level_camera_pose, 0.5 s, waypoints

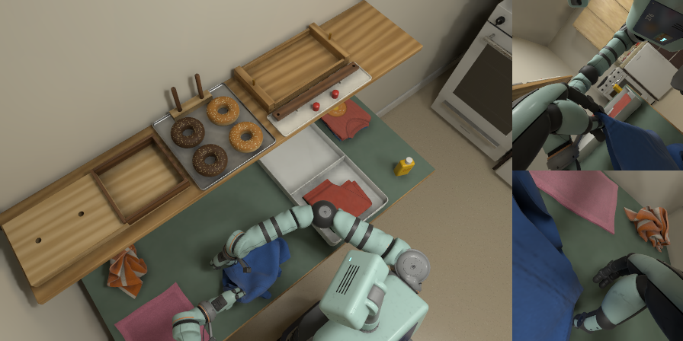R -115 1419 328, 20 98 4, -96 20 -17, 50, tips 13 8 105, 17 70 105, 4 72 105. L -59 1283 202, 45 82 36, -65 57 -50, 0, tips 10 -47 102, 19 -49 106, 4 -30 100. Base. Camera 1473, -1 89 45, 100 1 0
R471855332520598504404520483050t500500500i500500500m500500500 L485821300545582536435557450000t500500500i500500500m500500500 B500500500

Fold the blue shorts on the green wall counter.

R471863330521598504404521483054t500498500i500502500m500501500 L485821300545581536435558451000t507471480i497525487m500503498
